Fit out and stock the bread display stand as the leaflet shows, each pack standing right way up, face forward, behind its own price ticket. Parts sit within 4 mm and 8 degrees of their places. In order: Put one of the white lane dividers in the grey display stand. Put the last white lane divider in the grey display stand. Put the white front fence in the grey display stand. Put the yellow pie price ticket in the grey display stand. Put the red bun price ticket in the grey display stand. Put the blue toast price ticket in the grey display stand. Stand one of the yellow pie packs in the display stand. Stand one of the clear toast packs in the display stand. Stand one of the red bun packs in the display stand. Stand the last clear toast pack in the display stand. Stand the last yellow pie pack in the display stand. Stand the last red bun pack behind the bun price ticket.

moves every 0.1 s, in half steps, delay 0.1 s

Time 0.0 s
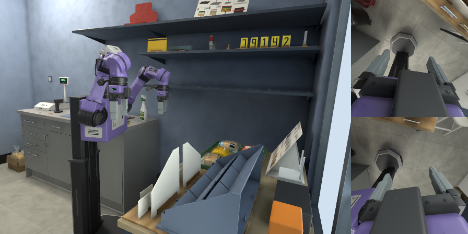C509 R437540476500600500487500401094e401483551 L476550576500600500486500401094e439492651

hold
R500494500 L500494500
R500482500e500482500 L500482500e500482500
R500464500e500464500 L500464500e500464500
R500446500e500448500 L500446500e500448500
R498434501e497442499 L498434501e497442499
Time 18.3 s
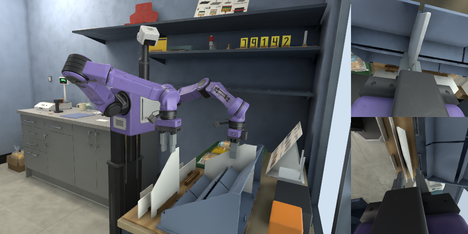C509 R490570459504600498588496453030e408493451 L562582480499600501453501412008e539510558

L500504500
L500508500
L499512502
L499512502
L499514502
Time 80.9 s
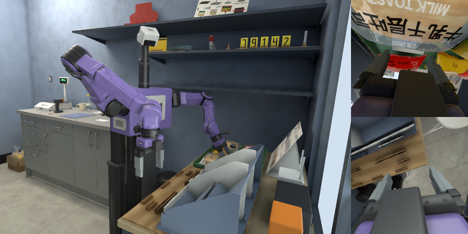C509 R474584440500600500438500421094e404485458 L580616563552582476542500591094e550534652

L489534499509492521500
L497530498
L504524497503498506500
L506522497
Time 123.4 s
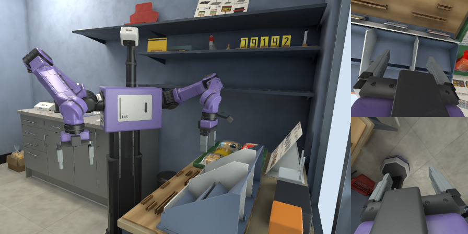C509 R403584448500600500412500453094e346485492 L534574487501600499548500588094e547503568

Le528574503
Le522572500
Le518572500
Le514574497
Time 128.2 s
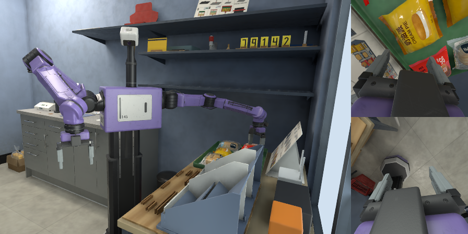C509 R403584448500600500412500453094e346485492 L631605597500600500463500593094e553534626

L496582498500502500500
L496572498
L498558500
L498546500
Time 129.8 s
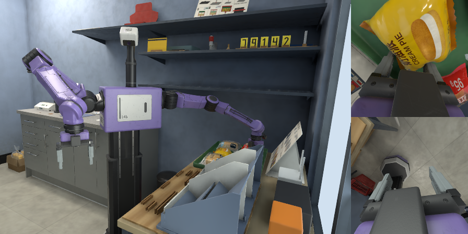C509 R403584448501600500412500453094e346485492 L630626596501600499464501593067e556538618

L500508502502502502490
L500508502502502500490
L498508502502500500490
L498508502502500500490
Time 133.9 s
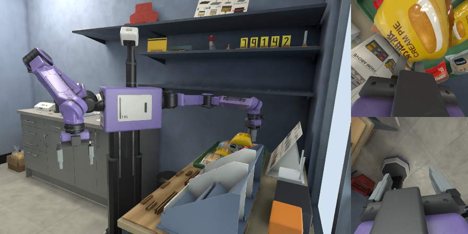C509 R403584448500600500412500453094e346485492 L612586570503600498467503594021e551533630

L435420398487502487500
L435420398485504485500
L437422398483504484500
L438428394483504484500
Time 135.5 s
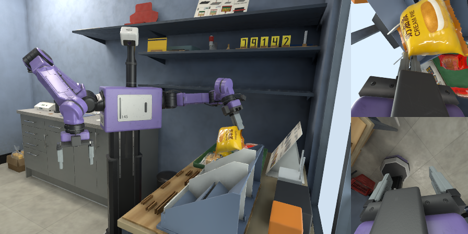C509 R403584448500600500412500453094e346485492 L571553494536588468479541589008e559525593

L438480372483502484500e478486391
L438478370485502485500e470492389
L440480370486502483500
L446478370484502480500
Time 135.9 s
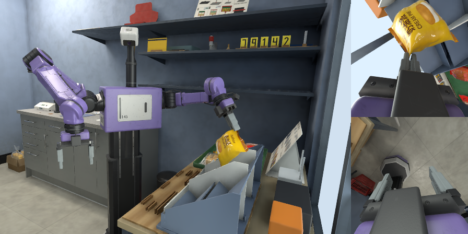C509 R403584448500600500412500453094e346485492 L560550473543581461483550585006e556522575

L454478367480502478500
L469476363476502476490e441498400
L485478360474502474500e435506402
L499480357473502471500e428512405
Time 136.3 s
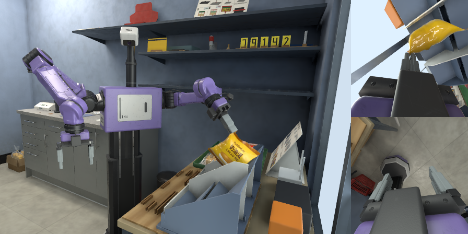C509 R403584448500600500412500453094e346485492 L552546452551572453490559580001e547521557

L509482362473502469500
L513482381475502472500
L513484407478502476500
L509488443
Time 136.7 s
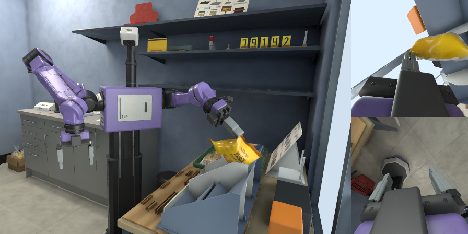C509 R403584448500600500412500453094e346485492 L553544429561557444500570571002e535522542

L507494472491502491500
L505498492
hold
hold
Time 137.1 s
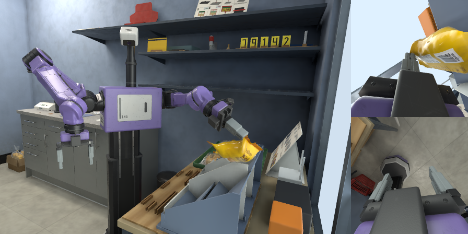C509 R403584448500600500412500453094e346485492 L553542422564549440505574567001e529522538

hold
hold
hold
hold
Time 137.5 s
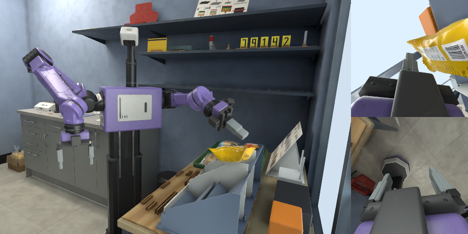C509 R403584448500600500412500453094e346485492 L553542422564548440506575566000e530522538

hold
hold
hold
hold
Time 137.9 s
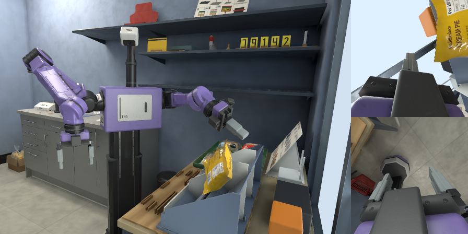C509 R403584448500600500412500453094e346485492 L554542422564548440506575566000e530522538

hold
hold
hold
hold
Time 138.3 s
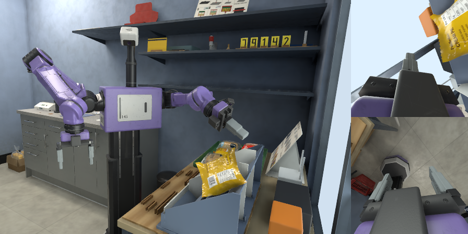C509 R403584448500600500412500453094e346485492 L554542422564548440506575566000e530522538

hold
hold
hold
B501500499
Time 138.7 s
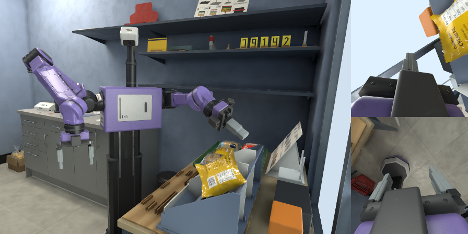C509 R403584448500600500412500453094e346485492 L554542422564548440506575566000e530522538

B500500500
hold
hold
hold
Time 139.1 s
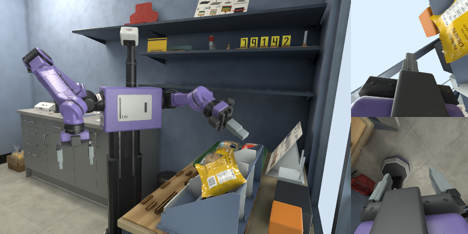C509 R403584448500600500412500453094e346485492 L554542422564548440506575566000e530522538

hold
hold
hold
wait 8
B503500498
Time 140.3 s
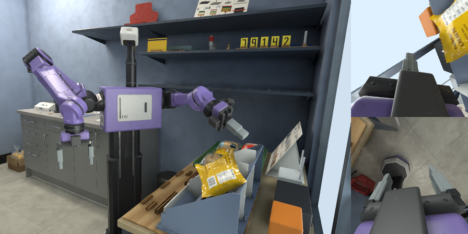C509 R403584448500600500412500453094e346485492 L554542422564548440506575566000e530522538

B512500492
B526500482
B539499473
L503510486 B550498465
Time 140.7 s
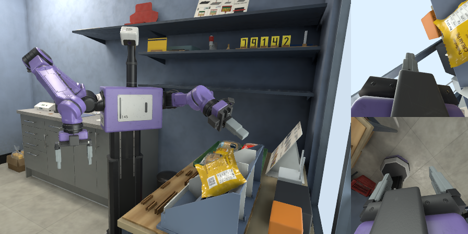C509 R402583445501600499411500455094e346485490 L552541416562548438507575566000e531522531

R500506490 L501508486 B557498461
L496502494 B561498460
R496500502 B560498460
R498498504 B555498462
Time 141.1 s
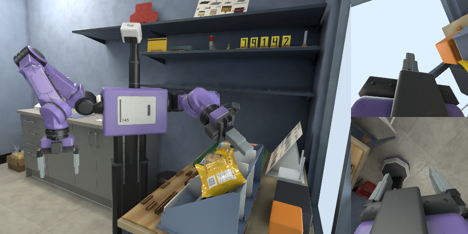C509 R397584426500600500406500465094e347485478 L542543379555548432514575565000e534522498

B547498467
L498496504 B536499476
B522499486
R501496506 L503494510
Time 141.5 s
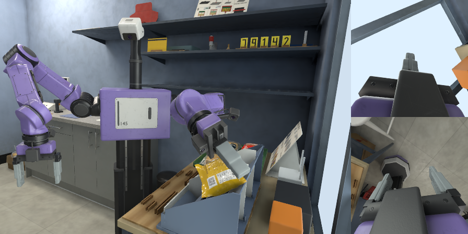C509 R390584410500600500403500475094e345485468 L530543349548549427521574563000e534522469

hold
hold
hold
hold
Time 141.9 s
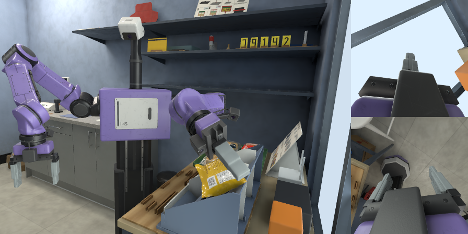C509 R390583410500600500403500475094e345485466 L530542349548548426521575563000e534522466

L503506504506508501540
L507506521511516504540
L514504540517524507536
L518508550522532509500
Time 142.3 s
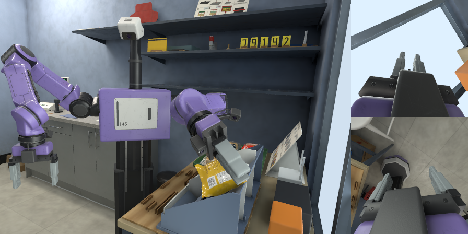C509 R389584409500600500403500475094e345485466 L529543348545550426523573564038e537522467

L520512554526536508500
L518514554528540510500
L517512556528540510500e564508547
L517512558528540510500e555510544
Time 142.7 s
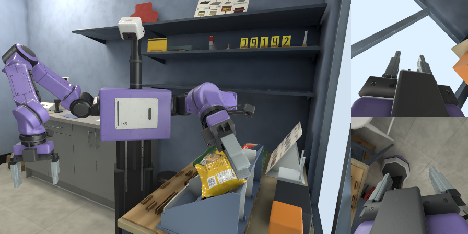C509 R390584410500600500403500475094e345485466 L533545357528562427532566568044e549521474

L517512560530540510500e544512538
L519510560530540510500
L519512560530540510500
L519512560528540510500
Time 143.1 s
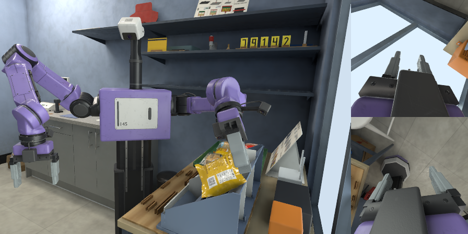C509 R390584410500600500403500475094e345485466 L535546366509574433545557569044e557523481

L518512562528540510500
L518510564528540510500
L520510564530540510500
L520510564530540510500
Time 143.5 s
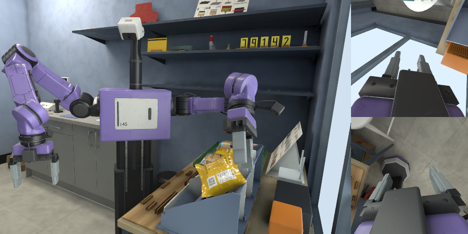C509 R390584410500600500403500475094e345485467 L539548376492583445557549566044e562524486

L520510564530540512500
L520508564528540512500
L522508563528542512500e500504500
L522508565528542510500e497502496
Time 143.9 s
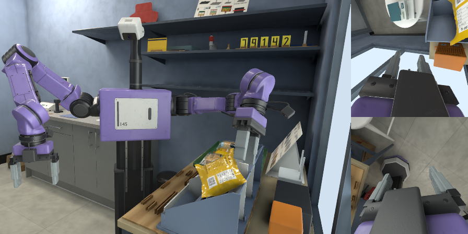C509 R390584410500600500403500475094e345485467 L542550387477590462568542559044e563524487

L524508565528540510500e495500491
L524508565530540510500e488500490
L524508565530540510500
L524508567530540510500
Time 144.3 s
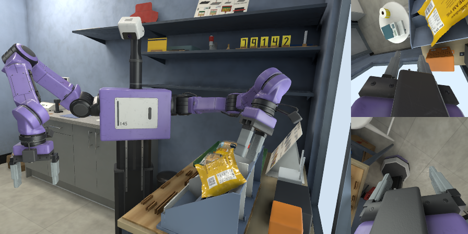C509 R390584410500600500403500475094e345485466 L546551397465592483578538549044e563524487

L522506567529540508500
L524508567528540508500
L520514562526536508500
L512522555521532507500e498490498
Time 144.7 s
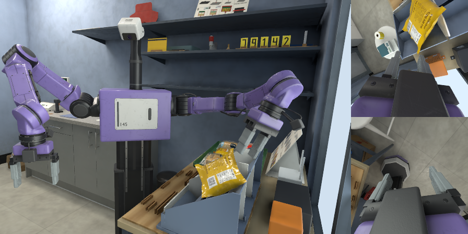C509 R390584410500600500403500475094e345486467 L550552408460591506586536536044e561523485

L498534541515522504500e507494507
L490540528510512502500e510498515
L488532516
hold
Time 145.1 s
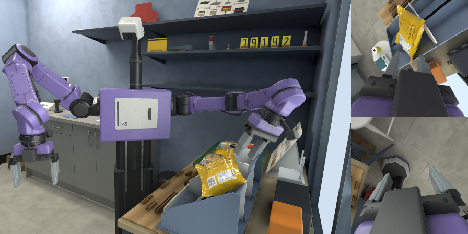C509 R390584410500600500403500475094e345485466 L550557415459589520590535527044e562522486

L498506502500500500500
hold
hold
hold
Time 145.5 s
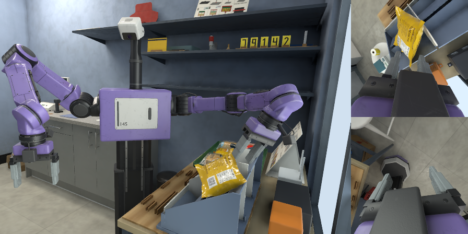C509 R390584410500600500403500475094e345485466 L550559416459589521590535527044e562522487

L494510503
L491518505
L487526508
L487530510
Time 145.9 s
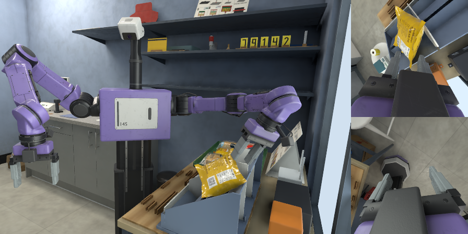C509 R390584410500600500403500475094e345485466 L549561417459589521590535527044e563523487

L485530510
L485530508
L485530508
L487530508
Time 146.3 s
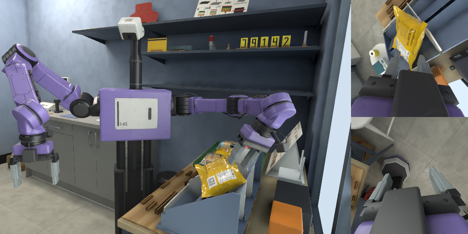C509 R390584410500600500403500475094e345485466 L546566418459589521590535527044e565525490

L487530508
L487526508
L491520505
hold
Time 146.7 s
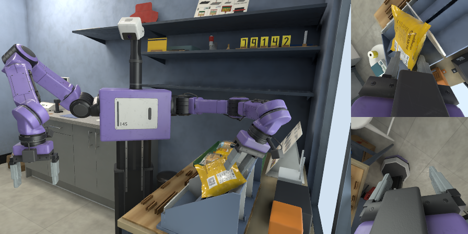C509 R390584410500600500403500475094e345485466 L544571419459589521590535527044e566527491

hold
L500500500
L500500500500500500460
L500500500500500500460
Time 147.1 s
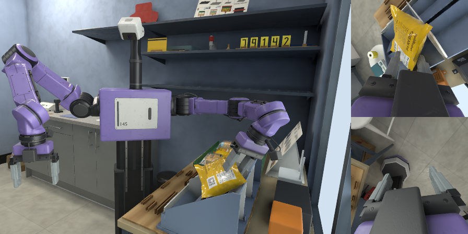C509 R390584410500600500403500475094e345485466 L544571419459589521590535527042e567528492

L500500500500500500472
hold
hold
hold
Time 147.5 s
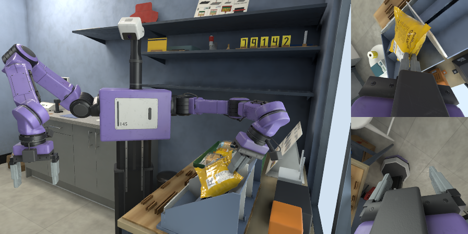C509 R390584410500600500403500475094e345485466 L544571419459589521590535527006e567528492

hold
hold
hold
hold
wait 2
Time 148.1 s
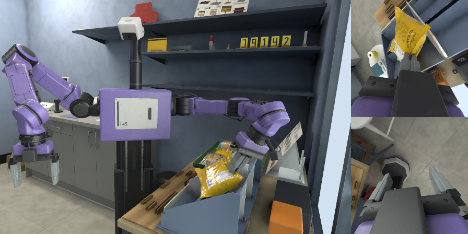C509 R390584410500600500403500475094e345485466 L544571419459589521590535527006e567528491

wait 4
L500500502
hold
hold
hold
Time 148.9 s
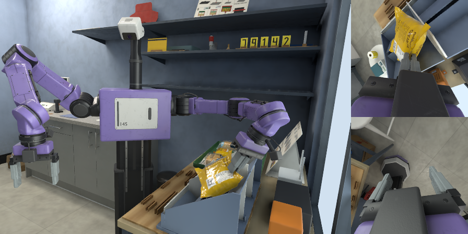C509 R390584410500600500403500475094e345485466 L544571420459589521590535527006e567528492

hold
hold
hold
hold
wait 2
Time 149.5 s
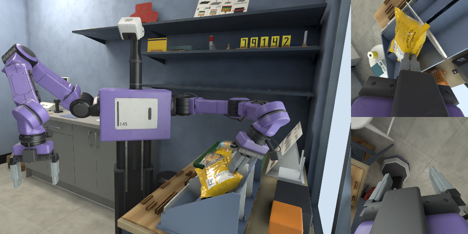C509 R390584410500600500403500475094e345485466 L544571420459589521590535527006e567528492

hold
hold
hold
hold
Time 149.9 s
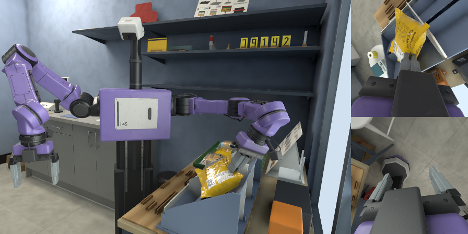C509 R390584410500600500403500475094e345485466 L544571420459589521590535527006e567528492

hold
hold
hold
hold
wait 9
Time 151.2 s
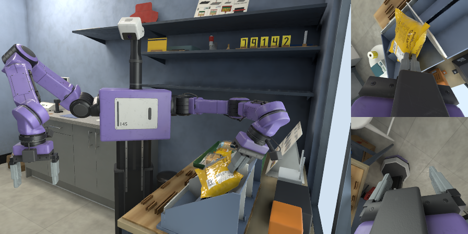C509 R390584410500600500403500475094e345485466 L544571420459589521590535527005e567528492

hold
hold
hold
hold
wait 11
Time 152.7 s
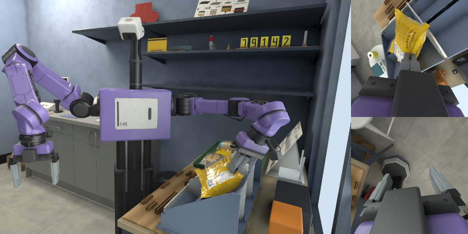C509 R390584410500600500403500475094e345485466 L544571420459589521590535527005e567528492

hold
hold
L500496498
L497480496
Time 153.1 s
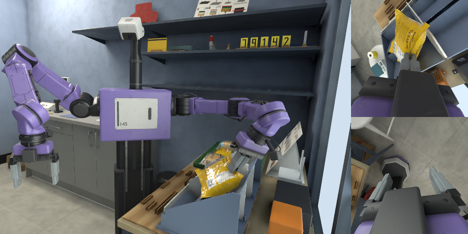C509 R390584410500600500403500475094e345485466 L544571420459589521590535527005e567528492

L493462495
L491448493497500496500
L487442494495498495500
L485438494488494488500e504476512
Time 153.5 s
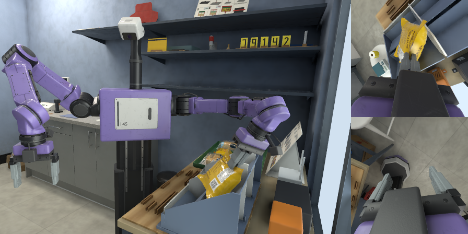C509 R390584410500600500403500475094e345485466 L543567419459589521590535527005e566526491

L483440495481490481500e511478521
L481442497476488473500e517482532
L479446497471486468500
L481450497471484466500
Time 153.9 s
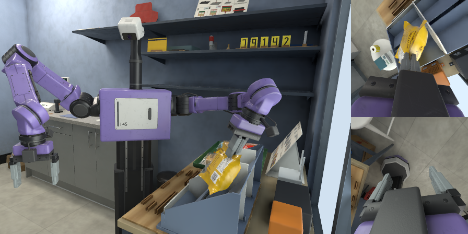C509 R390584410500600500403500475094e345485466 L541557418467594511592529528005e567522494

L481454497471482466500
L481456497475474469500
L484462498480468473500
L486470500486460478500
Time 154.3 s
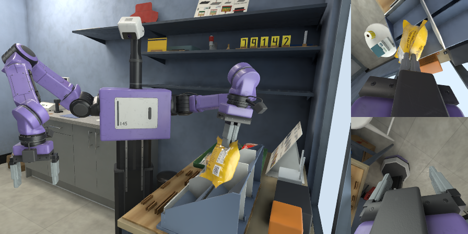C509 R390584410500600500403500475094e345485466 L538549417486599493593516534005e569518498

L488476502491456481500
L488482504494454485500
L490484503496452488500
L492488503498452490500
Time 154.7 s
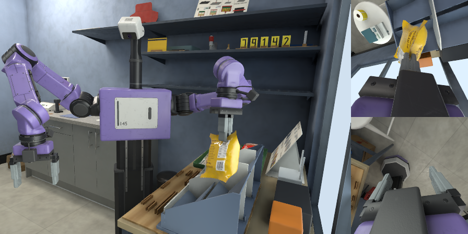C509 R390584410500600500403500475094e345485466 L535545418500599485584508554005e569513499

L493490505501450494500e486478490
L493492505503450493500
L493494505503450495500
L495496505504450497500
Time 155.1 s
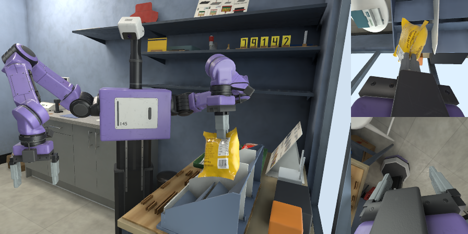C509 R390584410500600500403500475094e345485466 L534543418509599486565505575005e567509498

L495496505504450497500
L495496505502450498500
L495498505502450498500
L497500505502450498500
